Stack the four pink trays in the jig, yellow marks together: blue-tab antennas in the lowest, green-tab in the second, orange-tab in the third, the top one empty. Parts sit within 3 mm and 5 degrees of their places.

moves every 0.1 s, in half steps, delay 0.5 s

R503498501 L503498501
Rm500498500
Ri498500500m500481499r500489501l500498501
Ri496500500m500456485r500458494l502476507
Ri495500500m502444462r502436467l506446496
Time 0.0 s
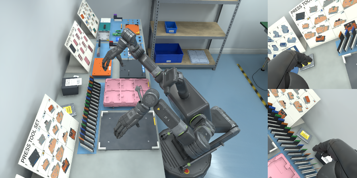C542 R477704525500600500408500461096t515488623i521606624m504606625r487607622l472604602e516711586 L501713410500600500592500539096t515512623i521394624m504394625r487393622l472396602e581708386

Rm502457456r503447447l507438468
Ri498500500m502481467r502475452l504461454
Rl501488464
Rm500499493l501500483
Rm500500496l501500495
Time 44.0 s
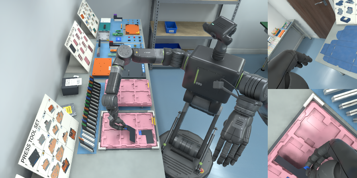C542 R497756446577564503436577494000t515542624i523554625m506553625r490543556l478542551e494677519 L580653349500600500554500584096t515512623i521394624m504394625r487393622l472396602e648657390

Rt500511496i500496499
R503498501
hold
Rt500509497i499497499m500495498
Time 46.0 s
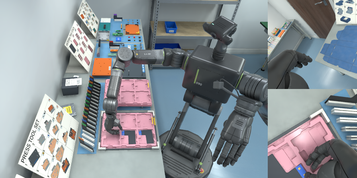C542 R487763445556580521427560467012t515534624i524560625m506560626r490540561l478539556e495677514 L580653349500600500554500584096t515512623i521394624m504394625r487393622l472396602e648657390

R416462523479470524500
R399474526480472526500
R394480529480472526500e501510537
R395482530480470526500e502508531
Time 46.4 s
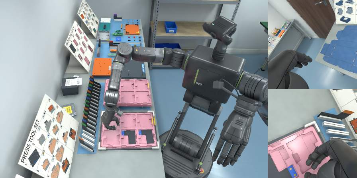C542 R483751446543588520426547452012t515534624i524560625m506560626r490540564l478539559e494674522 L580653349500600500554500584096t515512623i521394624m504394625r487393622l472396602e648657390

R400484527482472525500
R409494527483474522500
R431514521485480518500
R455534515491488512500
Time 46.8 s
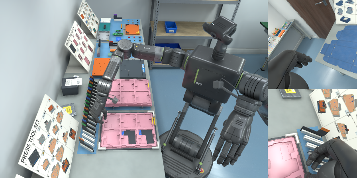C542 R462744450522597513432525431012t515534624i524560625m506560626r490540566l478539560e495675533 L579653349500600500554500584096t515512623i521394624m504394625r487393622l472396602e648657390

R483544506
R498544501
R504530500498500501500
R504516500
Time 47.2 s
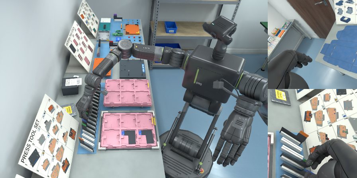C542 R440743456504600503445504417012t515534624i524560625m506560626r490540566l478539560e495678538 L580653349500600500554500584096t515512623i521394624m504394625r487393622l472396602e648657390

hold
hold
R503496501
hold
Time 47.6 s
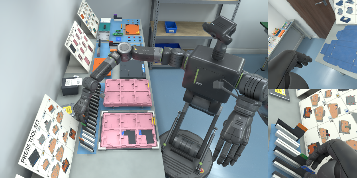C542 R436752457501600501448501415012t515534624i524560625m506560626r490540566l478539560e495682536 L579653349500600500554500584096t515512623i521394624m504394625r487393622l472396602e648657390

hold
hold
hold
R503494501
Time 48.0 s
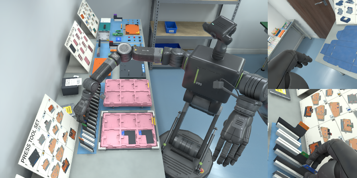C542 R436754457500600500448500415012t515534624i524560625m506560626r490540566l478539560e495683536 L580653349500600500554500584096t515512623i521394624m504394625r487393622l472396602e648657390

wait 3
Rt500505500i500496500m500494500
hold
Rt500505500i500496500m500494500
Rt500505500i500495500m500494499
Rt500505500
Ri500495500m500499500
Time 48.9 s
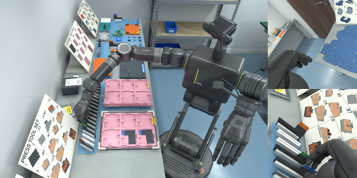C542 R436754457500600500448500415012t515534624i524560625m506560626r490540566l478539560e495683536 L579653349500600500554500584096t515512623i521394624m504394625r487393622l472396602e648657390

Rt500504499i499499500m500498499
Rt501509496i499498498m499495497r500500498l501501498
Rt501513494i498496497m499493496r500500497
Rl501501497
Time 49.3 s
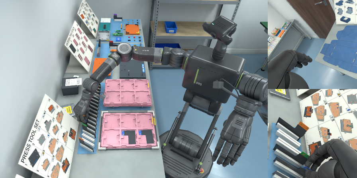C542 R436754457500600500448500415000t515539625i524555625m506553626r490540566l478539560e495683536 L579653349500600500554500584096t515512623i521394624m504394625r487393622l472396602e648657390

Ri499495499m500493497r500500497
Rt502512496i499495499r500500497l500500498
Rl500500498
Rr500500497l500500498
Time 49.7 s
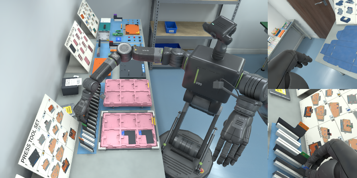C542 R436754457500600500448500415000t515541624i524553625m506553625r490540565l479539559e495683536 L580653349500600500554500584096t515512623i521394624m504394625r487393622l472396602e648657390

R503492501
R503482501r500501497l500501498
R506462499
R514440496
R528432488502502499500t501512496i499496498r500501498l500501498e501472509
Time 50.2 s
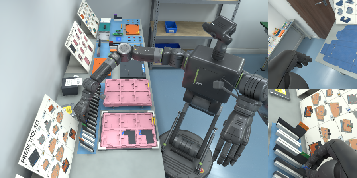C542 R436754457500600500448500415000t515541624i523552625m507552625r490540561l479540556e495683536 L579653349500600500554500584096t515512623i521394624m504394625r487393622l472396602e648657390

R542440477504506495500
R552462474507516489500
R555488474511528479500i499495498r499502499
R549506480516536472500
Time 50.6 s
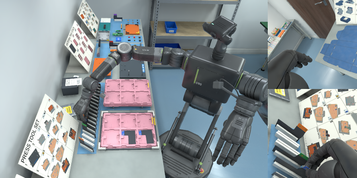C542 R436750456500600500448500415000t515541624i523553625m507552625r490541558l478541553e495682537 L579653349500600500554500584096t515512623i521394624m504394625r487393622l472396602e648657390

R543514486518542468500
R539516488519546465500
R539518491519546465500
R539516491520544467500e499492444
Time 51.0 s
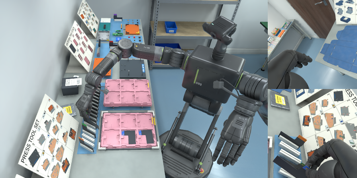C542 R444739453504600502443504418000t515541624i523553625m507552625r490542556l478542551e495677538 L580653349500600500554500584096t515512623i521394624m504394625r487393622l472396602e648657390

R539518491520544467500e502498445
R539516491518544468500e502504450
R540520492518544468500e502508450
R538524494516538472500e503512458
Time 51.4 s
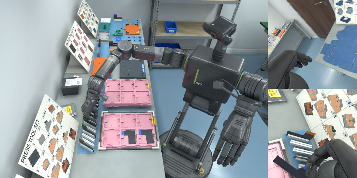C542 R454741449529595509425529441000t515541624i524553625m507552625r490543556l478542551e494675529 L579653349500600500554500584096t515512623i521394624m504394625r487393622l472396602e648657390

R535532496513528478500
R528532497508518486500
R520524498
R511514498
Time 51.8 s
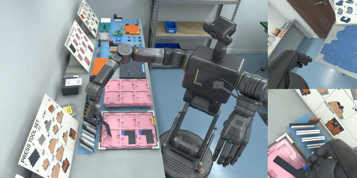C542 R463746447554583508421554473000t515541624i524553625m507552625r490543556l478542551e494675518 L580653349500600500554500584096t515512623i521394624m504394625r487393622l472396602e648657390

R505504501
R503498501500500500500
R503498501
hold
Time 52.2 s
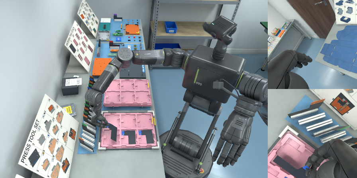C542 R471752445569572501428569496000t515541624i524553625m507552625r490543556l478542551e495678512 L580653349500600500554500584096t515512623i521394624m504394625r487393622l472396602e648657390

hold
R502500499497492499500
R500506500495486499500
R502510499i499496498m499493496
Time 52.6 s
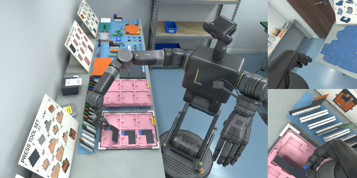C542 R472754445569572501428569497000t515541624i524553625m507552625r490543556l478542551e495679512 L580653349500600500554500584096t515512623i521394624m504394625r487393622l472396602e648657390

R502512499497496499500
R503510501
R503508501
hold
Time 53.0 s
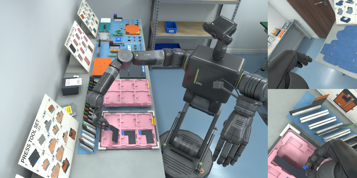C542 R472754445570572502428570495000t515541624i524553625m507552625r490543556l478542551e495679511 L580653349500600500554500584096t515512623i521394624m504394625r487393622l472396602e648657390

hold
hold
R501498502501500497500t500506498i500498499m499497498
R499500503501500495500t501500500i500499500m500499500
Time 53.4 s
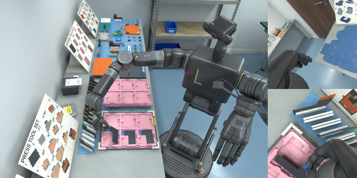C542 R472757445570571504429570489000t515541624i524554625m507552625r490543556l478542551e495681511 L579653349500600500554500584096t515512623i521394624m504394625r487393622l472396602e648657390

R498502501501500495500t500499500i500501500m500501500
R499504498500498496500t500498500i500502500m500501500
R497510499499486505500t500498500i500503500m500502500
R496518500497474518500t500497500i500503500m500503500
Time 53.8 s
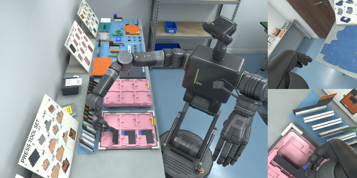C542 R472758445570571504429570489000t515541624i524554625m507552625r490543556l478542551e495682511 L579653349500600500554500584096t515512623i521394624m504394625r487393622l472396602e648657390

R496518500497470525500t500495500i500505500m500507500r500498504l501498502
R491514501496470528500i500503500r500499504l500499503
R469500500492476530500r500498507l501498506
R452484498490482529500t500498500r500500504e497484507
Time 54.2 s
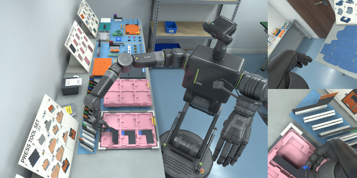C542 R471759445573568505432573489000t516539624i524555625m507553625r490543556l478542551e495683508 L579653349500600500554500584096t515512623i521394624m504394625r487393622l472396602e648657390

R462470499492488521500m499500500r500500504l500500503
R487462501493490511500r500500502l500500502
R495446508492486510500r500500502l500500502
R492430519489482513500
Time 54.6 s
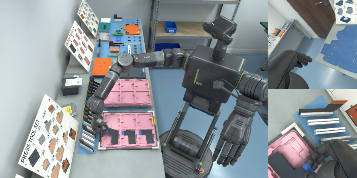C542 R468764445559579517425561473009t516535624i524560625m507559625r490542558l478540553e495683509 L580653349500600500554500584096t515512623i521394624m504394625r487393622l472396602e648657390

R482434544489478516500r500500501
R474450569487476517500r500499501
R467466592487476517500
R462478607486474515500r500499501
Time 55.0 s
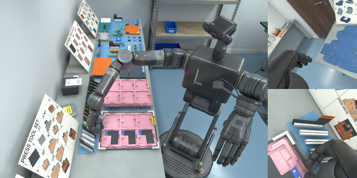C542 R460759445544588517421547461012t516534624i524560625m506561625r490541564l478540558e495679513 L579653349500600500554500584096t515512623i521394624m504394625r487393622l472396602e648657390

R460484612486474515500
R460484612487476517500
R461482610487476517500
R462484607489476516500
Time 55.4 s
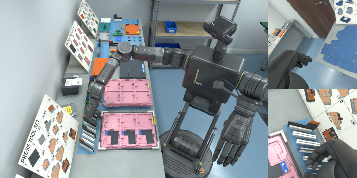C542 R456747453531594515423534445012t516533624i524560625m506560625r490541565l478539559e494675529 L580653349500600500554500584096t515512623i521394624m504394625r487393622l472396602e648657390

R462488607489476516500
R467498597489478513500
R474516574491484512500e524518532
R484534547495488508500e514514515
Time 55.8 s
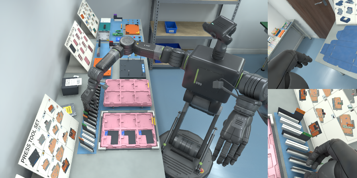C542 R446743477516598510432518429012t516533624i524560625m506560625r490540566l478539559e499680553 L579653349500600500554500584096t515512623i521394624m504394625r487393622l472396602e648657390

R493546523498494504500
R499546505
R503534501
R504514500
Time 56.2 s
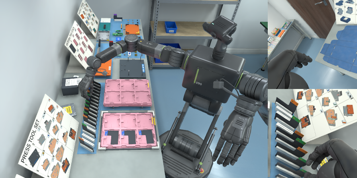C542 R437742499504600503444504417012t516533624i524560625m506560625r490540566l478539559e506684568 L580653349500600500554500584096t515512623i521394624m504394625r487393622l472396602e648657390

R503504501
hold
hold
hold
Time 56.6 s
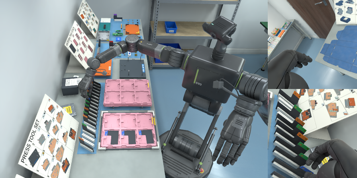C542 R434751506500600500448500414012t516533624i524560625m506560625r490540566l478539559e507686570 L580653349500600500554500584096t515512623i521394624m504394625r487393622l472396602e648657390

hold
Rt499505500i500496500m500495500
hold
Ri500496500m500495500
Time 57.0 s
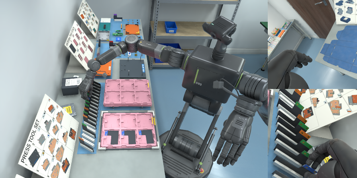C542 R434754505500600500448500414012t516533624i524560625m506560625r490540566l478539559e507686569 L580653349500600500554500584096t515512623i521394624m504394625r487393622l472396602e648657390

Rt500505500i500496500m500495500
Rt500504500i500496500m500495500
Rt500505500i500496500
Rt500503499i499500500m500498499
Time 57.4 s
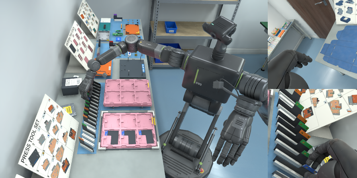C542 R434754505500600500448500414010t515534624i524559625m506560625r490540566l478539559e507686569 L580653349500600500554500584096t515512623i521394624m504394625r487393622l472396602e648657390

Rt501508497i499499499m500497498r500500499l501500499
Rt502512495i498496498m500494496r500500497l501500497
Rt502513495i499495498
R503490501i499494498m499493496r500500497
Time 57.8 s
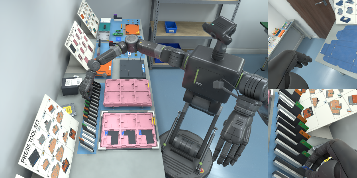C542 R434754505500600500448500414000t515540625i524554625m506553626r490540566l478539559e507686569 L580653349500600500554500584096t515512623i521394624m504394625r487393622l472396602e648657390

R503480501t501512496i499495498r500500497l500500498
R506462499l501500498
R510440497r500500497l500501498
R523426488502502499500
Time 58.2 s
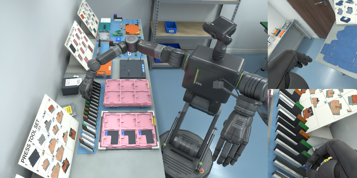C542 R434754505500600500448500414000t515541624i523553625m507553626r490540564l479540557e507686569 L580653349500600500554500584096t515512623i521394624m504394625r487393622l472396602e648657390

R543428479502504496500r500501497l500500498
R568448469504510491500l500501498e513510513
R591478462510520482500e510510513
R608500459515530475500r500501498l500501498
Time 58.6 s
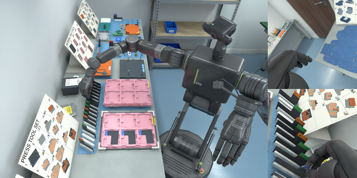C542 R435748505500600500448500414000t515542624i523553625m506553625r490540561l479540555e508686570 L579653349500600500554500584096t515512623i521394624m504394625r487393622l472396602e648657390

R613514463518536468500
R616516463519540465500
R616518463519542465500r499502499
R616518463519542465500
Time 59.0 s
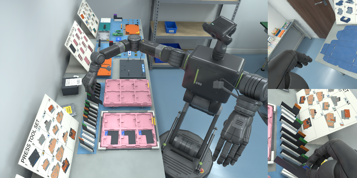C542 R446736500505600502443504418000t515542624i523553625m506553625r490541558l479541553e511687574 L580653349500600500554500584096t515512623i521394624m504394625r487393622l472396602e648657390

R617518465520542463500
R618520467520542463500
R616520468520542463500
R616522468519542465500
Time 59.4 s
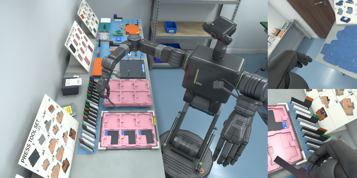C542 R471739492529595511427529438000t515542624i523553625m506553625r490541556l478541551e510687573 L580653349500600500554500584096t515512623i521394624m504394625r487393622l472396602e648657390

R606524471518538468500
R591532476514530473500e480492463
R566540482509520483500e484494470
R540538490504512491500e488496477
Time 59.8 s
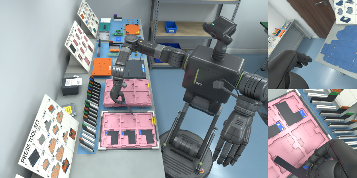C542 R497743485556582510424556468000t515542624i523553625m506553625r490543556l478541551e506684567 L580653349500600500554500584096t515512623i521394624m504394625r487393622l472396602e648657390

R521530497
R509516499t500511496
R504506500
hold
